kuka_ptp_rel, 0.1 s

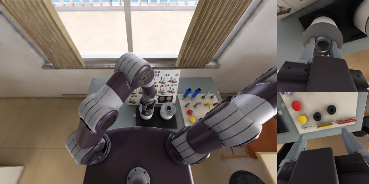R joints 58 23 32 88 0 37 -57, 274 -530 212, 0 0 -100, -1 -100 0, 94. L joints -43 40 14 109 0 18 13, 325 -61 138, 0 1 -100, -50 -86 -1, 41. Torso joints 809. Base. Head 0 58. Camera 10 -4 862, 53 0 -85, 0 -100 0

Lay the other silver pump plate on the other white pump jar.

L: PTP_REL {A1 -0.03, A2 0.14, A3 0.06, A4 -0.07, A5 -0.02, A6 -0.13, A7 0.05}
L: GRIP(30.8)
